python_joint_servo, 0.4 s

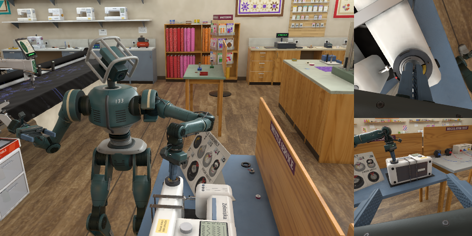R joints -9 32 42 129 -61 81 -54, 333 -266 350, 44 90 -7, 89 -42 18, 110. L joints 65 68 -56 101 -96 94 -12, 460 363 227, 10 -9 -99, -67 -74 -1, 4. Torso joints 404. Base. Camera 1564 464 894, -94 -7 -34, -6 100 -2
right.servo_j([-0.156, 0.554, 0.731, 2.246, -1.062, 1.418, -0.938])
right.gripper.move(0.110)
left.servo_j([1.134, 1.187, -0.981, 1.769, -1.670, 1.645, -0.214])
left.gripper.move(0.004)
torso.move(0.404)
base.move(0.000, 0.000, 0.000)

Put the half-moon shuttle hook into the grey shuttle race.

left.gripper.move(0.016)
